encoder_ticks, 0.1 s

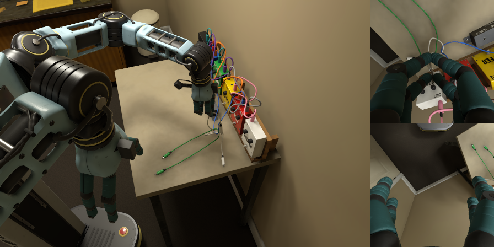R joints 123 21 -92 92 121 -98 -18, 411 -31 445, 0 0 -100, 0 100 0, 112, tips 19 -66 131, 19 66 131, -19 66 131, -19 -66 131. L joints 51 68 -53 95 -106 84 111, 500 391 177, 12 -1 -99, 3 100 0, 0, tips 19 4 132, 19 -7 133, -19 -8 133, -19 8 133. Torso joints 757. Base. Camera 601 -224 888, -17 60 -78, 97 23 -4
3445,2291,998,3096,3424,929,1848,112,19,-66,131,19,66,131,-19,66,131,-19,-66,131,2628,2818,1440,3126,839,3004,3309,0,19,4,132,19,-7,133,-19,-8,133,-19,8,133,757,0,0,2048

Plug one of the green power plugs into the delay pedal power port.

3445,2291,998,3096,3424,929,1848,112,19,-66,131,19,66,131,-19,66,131,-19,-66,131,2621,2842,1440,3139,867,2999,3161,0,19,-7,127,19,11,124,-19,12,124,-19,-11,124,757,0,0,2048
